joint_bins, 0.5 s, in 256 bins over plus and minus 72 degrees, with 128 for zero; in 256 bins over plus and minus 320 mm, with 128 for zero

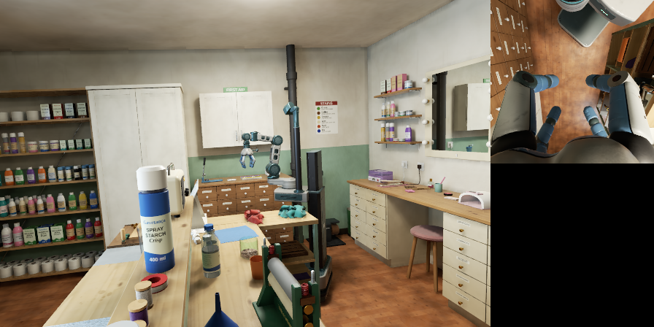R joints 6 -43 -19 106 -3 93 -43, 409 127 288, 0 0 -100, 12 99 0, 72, tips 0 -45 157, 46 0 157, 0 45 158, -45 0 158. Torso joints 587. Base. Camera -656 2393 564, 43 -90 -10, -90 -43 -6

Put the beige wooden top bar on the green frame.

128 128 128 128 128 128 128 113 128 128 128 128 128 128 128 128 128 128 128 128 128 185 134 151
